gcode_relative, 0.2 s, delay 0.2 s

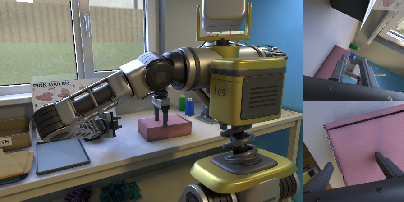R 425 29 80, 1 0 -100, 100 -3 1, 92. L 474 226 90, 69 -70 -18, 26 1 97, 29. Base. Camera -527 468 420, 90 -37 -22, -39 -92 -2

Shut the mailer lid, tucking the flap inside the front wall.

T2 G91 G1 X-4.0 Y47.1 Z-1.6 A0.0 B0.5 C0.5 S29.0
